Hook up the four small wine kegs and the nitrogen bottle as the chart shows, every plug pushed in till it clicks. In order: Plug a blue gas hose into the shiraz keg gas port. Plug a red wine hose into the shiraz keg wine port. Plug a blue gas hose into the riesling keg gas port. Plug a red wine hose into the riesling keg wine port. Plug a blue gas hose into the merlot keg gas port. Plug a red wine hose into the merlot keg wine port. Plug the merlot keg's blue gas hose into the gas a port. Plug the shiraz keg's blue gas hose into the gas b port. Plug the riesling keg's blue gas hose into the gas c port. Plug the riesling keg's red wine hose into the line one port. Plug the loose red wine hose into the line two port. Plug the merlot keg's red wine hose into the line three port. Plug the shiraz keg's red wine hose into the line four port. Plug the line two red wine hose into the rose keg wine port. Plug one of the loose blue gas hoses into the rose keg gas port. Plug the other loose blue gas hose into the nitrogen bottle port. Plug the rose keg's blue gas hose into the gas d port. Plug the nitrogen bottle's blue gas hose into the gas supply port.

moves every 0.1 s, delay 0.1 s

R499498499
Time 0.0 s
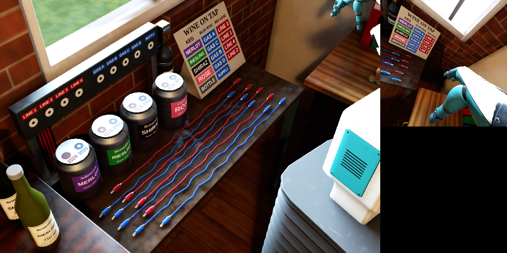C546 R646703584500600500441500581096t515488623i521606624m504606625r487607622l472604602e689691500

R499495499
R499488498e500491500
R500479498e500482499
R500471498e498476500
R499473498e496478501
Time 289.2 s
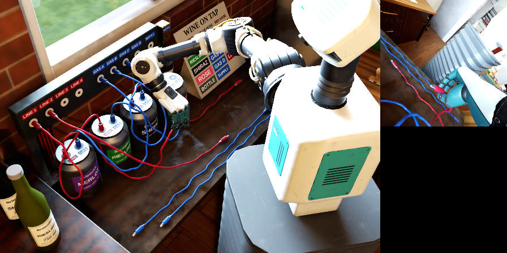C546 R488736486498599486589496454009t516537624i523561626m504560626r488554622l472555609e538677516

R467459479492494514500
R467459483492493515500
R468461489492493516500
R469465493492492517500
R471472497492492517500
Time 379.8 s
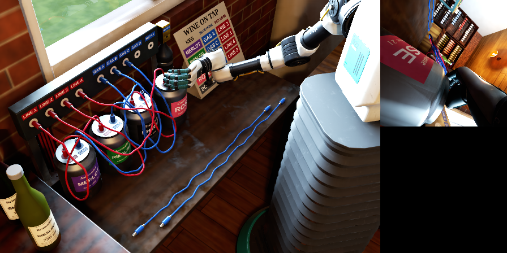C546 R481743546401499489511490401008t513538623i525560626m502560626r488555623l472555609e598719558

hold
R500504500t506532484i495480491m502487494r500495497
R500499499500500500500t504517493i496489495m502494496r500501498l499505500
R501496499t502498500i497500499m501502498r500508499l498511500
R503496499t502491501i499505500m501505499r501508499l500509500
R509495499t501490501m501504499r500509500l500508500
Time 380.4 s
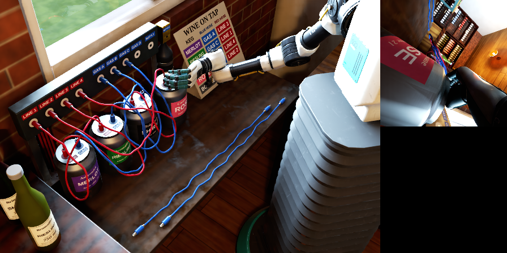C546 R481743546401500489511490401012t514536623i522562626m503563625r487560621l471562609e599719559

R517494500t500491501i499503500m501503500l501504500
R524493501t500497501r500502501
R530491502m500500501
R536493501502497498500t500502500i500499500m500499500
R542498499503491494500m500499500
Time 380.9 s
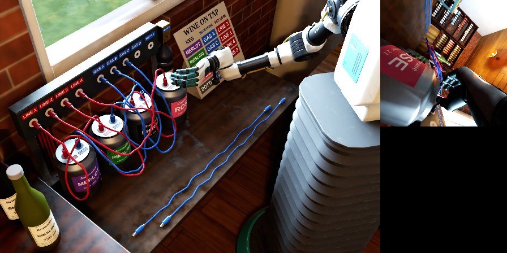C546 R492741547401500489511490401024t515527625i521566626m504566626r488566622l472567609e612715568

R545505498505487490500
R546510496506486488500
R544514495506486487500
R542516495506486486500
R538517496507487486500
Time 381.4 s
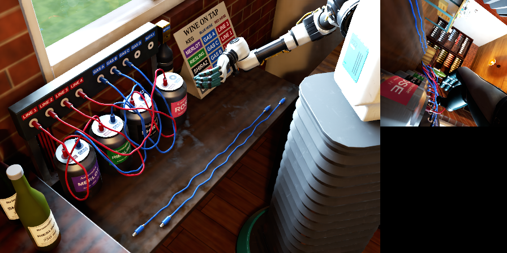C546 R515746545407520469530495405022t515528624i521565626m504565625r488566622l472567609e622701581

R535518497507488486500
R531518498507488485500
R527517499508488485500
R523515500509489485500
R520514501509490485500
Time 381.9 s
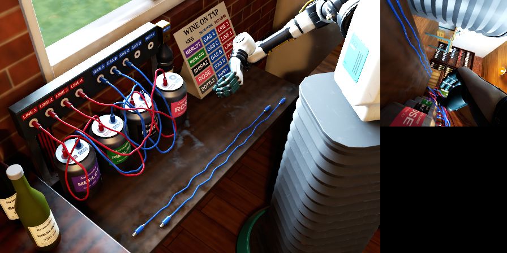C546 R532756544423546456549497413022t515528624i521565626m504565625r488566622l472567609e622693586

R518513501510490485500
R518512502510490485500
R518511503511491485500
R518510505511492485500
R519508505512493485500
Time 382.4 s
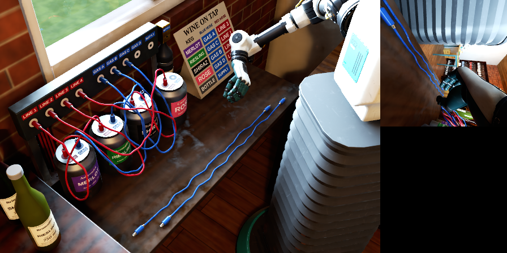C546 R542764545446571455561498421022t515528624i521565626m504565625r488566622l472567609e618691588

R521506505512493485500
R523505504513493485500
R524503504513493486500
R525502504514494486500
R527501505514495486500
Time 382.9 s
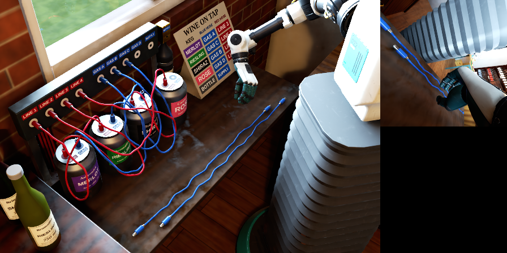C546 R554768549470590468570498428022t515528624i521565626m504565625r488566622l472567609e615688590

R529501504514495487500
R531501505514495487500
R533503505515496487500
R533507506515497487500
R528510505514497489500
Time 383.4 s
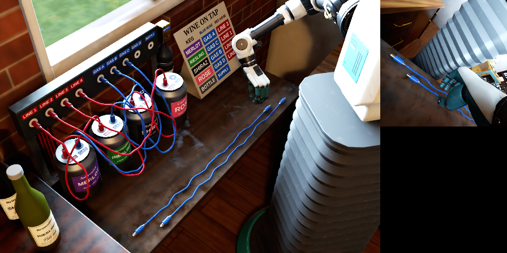C546 R573771553496600494575499434022t515528624i521565626m504565625r488566622l472567609e616685591

R521512503511498492500
R511509501508499495500
R504505500
hold
hold
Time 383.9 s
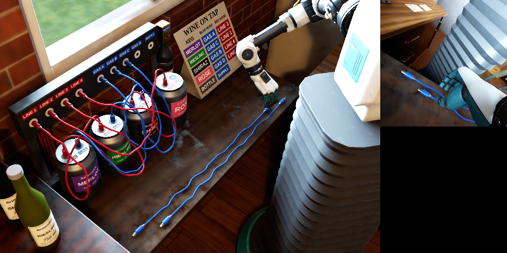C546 R579775555504600505576501435022t515528624i521565626m504565625r488566622l472567609e618691588

hold
R500498499
R500501500
R503513505
R506526510500501499500
R507530510
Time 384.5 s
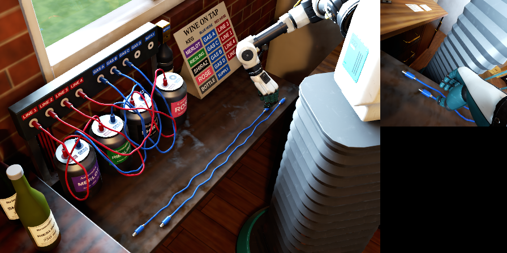C546 R580779556504600505576500435022t515528624i521565626m504565625r488566622l472567609e620694586

R505525508
R502520504500500500500
R501517501
R500513499
R499509499
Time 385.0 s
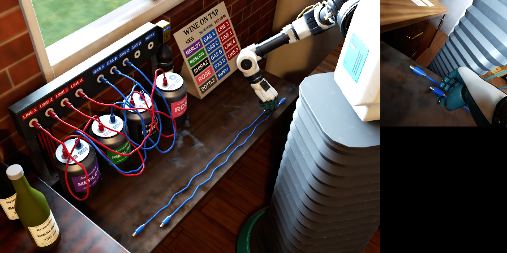C546 R582792559505600504576499435022t515528624i521565626m504565625r488566622l472567609e621702580

R499504499
R499502499
hold
Rm500501501
hold
Rt500505500i500494500m500496501r500494500l500494500
hold
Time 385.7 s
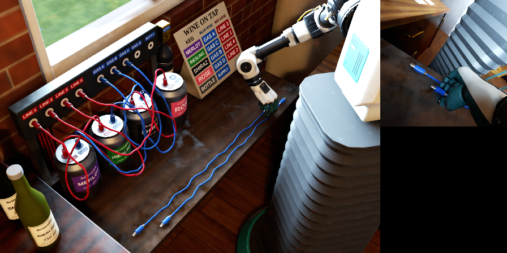C546 R582792559505600504576499435021t515528624i521564626m504564625r488565622l472566609e621703580

Ri500494500r500494499l501494500
Rt500505500i500494500m500495500r500494499l501494500
Rt499500499i500499499m500495500r500494500l500494500
Rm500495500l500494500
Rt499504499i500495499m499500500r500496500
